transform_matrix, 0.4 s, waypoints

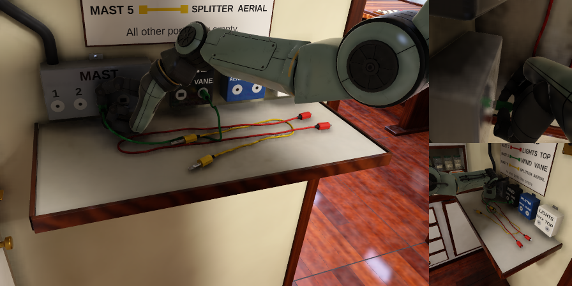R 853 204 58, 71 69 -12, -15 -2 -99, 0, tips 17 42 126, 25 69 130, 8 54 75, -14 52 68. Camera 160 463 415, 65 -55 -52, -62 -79 6
matrix: 0.686 -0.155 0.711 0.853 -0.722 -0.019 0.692 0.204 -0.093 -0.988 -0.125 0.058; gripper: 0.000; thumb: 0.017 0.042 0.126; index: 0.025 0.069 0.130; middle: 0.008 0.054 0.075; ring: -0.014 0.052 0.068

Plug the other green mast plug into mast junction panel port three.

matrix: 0.688 -0.145 0.712 0.863 -0.721 -0.021 0.692 0.199 -0.085 -0.989 -0.119 0.064; thumb: 0.025 0.061 0.117; index: 0.029 0.048 0.118; middle: 0.008 0.054 0.076
